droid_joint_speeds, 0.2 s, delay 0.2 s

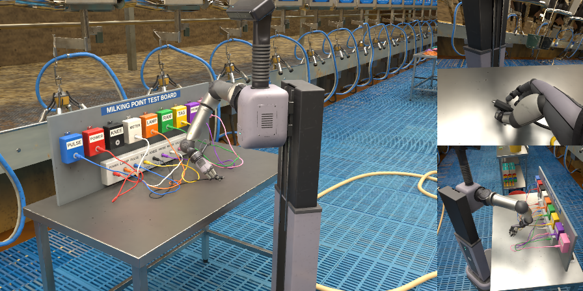R joints 110 81 13 103 132 66 90, 157 -293 811, -63 -2 -78, -4 100 1, 15, tips 15 20 105, 13 59 105, 5 36 62, -8 34 56. Torso joints 821. Base. Camera 462 1507 1530, -16 -94 -30, -99 17 0

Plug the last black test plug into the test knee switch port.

[0.00, 0.00, 0.00, 0.00, 0.00, 0.00, 0.00, 1.00, -0.001, 0.013, -0.001, -0.001, -0.009, 0.001, 0.000, 0.000, 0.000, 0.000, 0.000, 0.000, 0.000, 0.000, 0.000, 0.00]
